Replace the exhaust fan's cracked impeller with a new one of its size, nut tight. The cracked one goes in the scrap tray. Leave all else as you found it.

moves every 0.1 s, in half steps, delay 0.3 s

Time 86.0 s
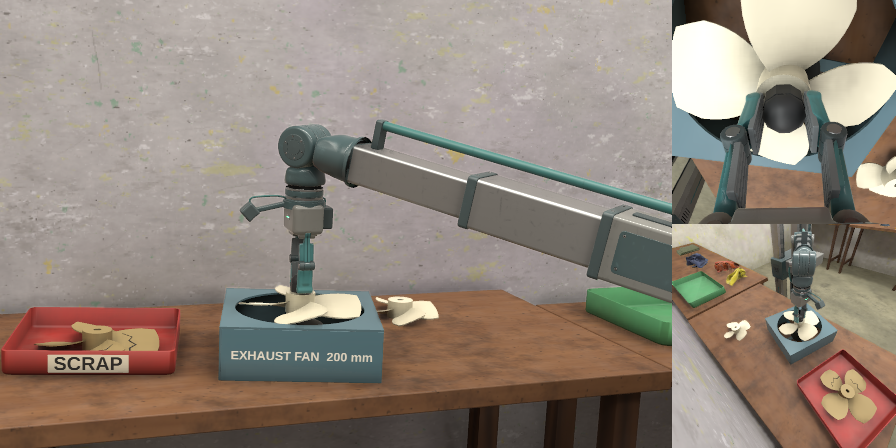C510 R489599671500600501480499598032e510547657

R499500498498518501500
hold
hold
hold
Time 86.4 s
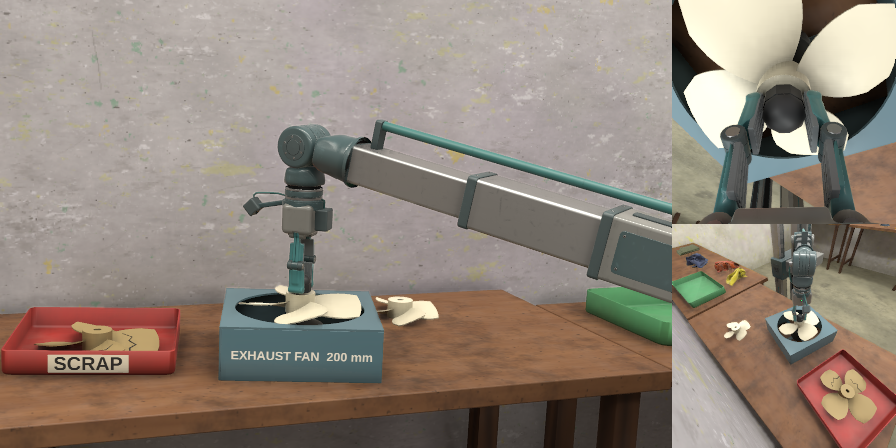C510 R489599670500600501532499595032e510547657

R500500500498500501513
hold
hold
R500500500
R500500500500474500500
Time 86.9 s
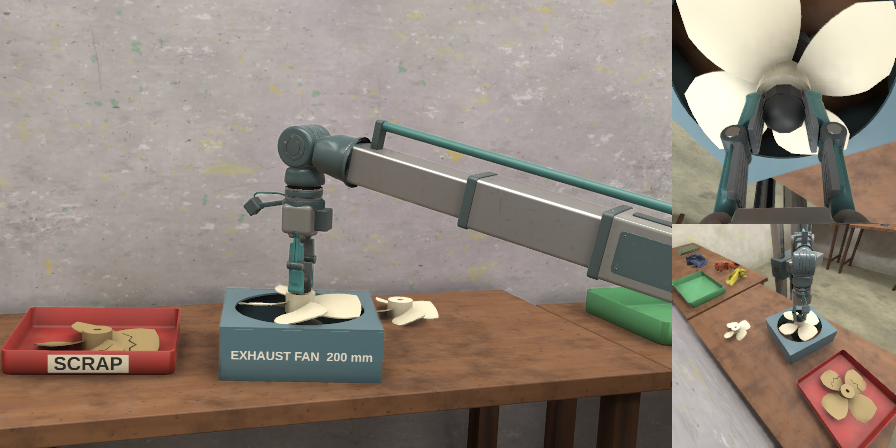C510 R489599670500600500533499594033e510547657

R500500500500430500500
R500500500500390500500
R500500500500366500500
R500500500500360500500
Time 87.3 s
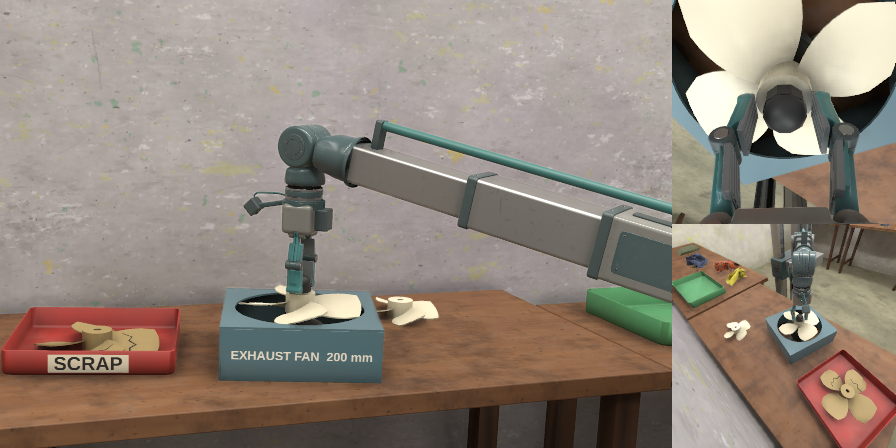C510 R489599670500600500527500596046e510547658

R500500500500358500500
R500500500500358500500
R500500500500356500500
R500500500500356500500
